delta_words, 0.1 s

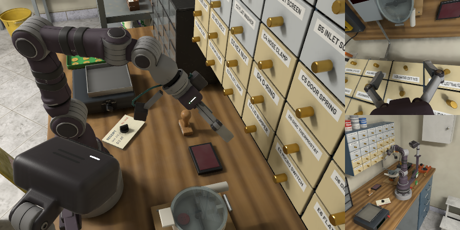R 83 406 411, 66 75 -9, -23 32 92, 92. Camera 708, 0 68 73, 100 0 0

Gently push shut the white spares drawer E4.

done
